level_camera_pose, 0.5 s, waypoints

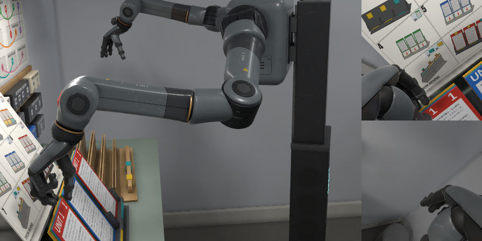R -295 332 2141, 0 100 0, -75 0 66, 96, tips 17 -13 122, 29 106 123, 6 107 125, -18 107 121. L -271 448 992, 21 98 2, 98 -21 7, 13, tips 16 -32 123, 25 -62 125, 6 -62 124, -13 -41 61. Base. Camera 689, -1 28 96, 100 4 0
R426583785500600500425500566096t500500500i500500500m500500500r500500500 L432612498521598502598479507013t500500500i500500500m500500500r500500500 B500500500

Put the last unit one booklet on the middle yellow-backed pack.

L423601535516599501598484507014r500501505
